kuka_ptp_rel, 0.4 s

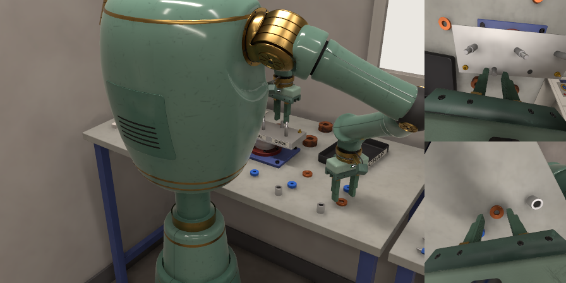R joints 42 61 -87 107 71 -71 15, 300 -314 30, 0 0 -100, -87 49 0, 48. L joints 69 3 -91 63 98 -93 82, 471 -7 129, 0 0 -100, 15 99 0, 28. Torso joints 500. Base. Camera -816 -722 798, 70 55 -46, 61 -79 -3

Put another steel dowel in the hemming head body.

R: PTP_REL {A1 -0.01, A2 0.03, A3 0.01, A4 -0.06, A5 0.03, A6 0.09, A7 -0.12}
L: PTP_REL {A1 5.14, A2 15.50, A3 0.03, A4 22.75, A5 5.66, A6 -5.63, A7 10.63}
